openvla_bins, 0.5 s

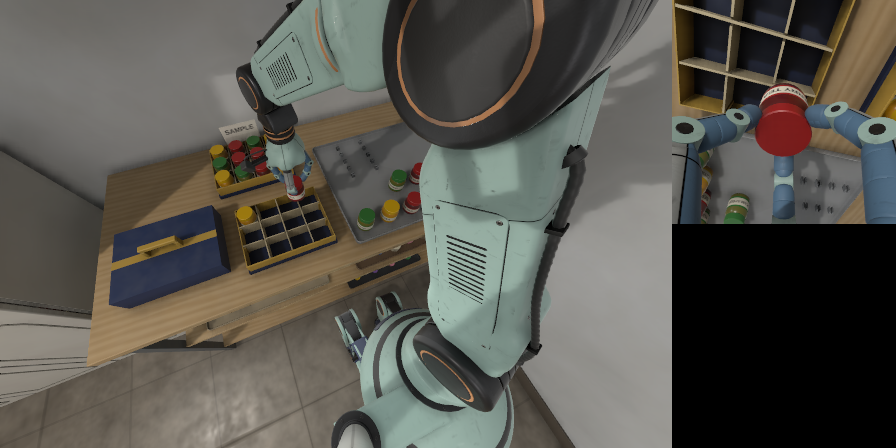R -113 -111 594, 1 49 87, -12 -87 48, 40, tips 0 -29 146, 24 14 146, -24 13 146. Base. Camera 1433, 0 -48 -88

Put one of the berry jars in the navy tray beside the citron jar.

61 147 129 128 128 128 45 128 128 128 128 128 128 128 128 128 128 128 128
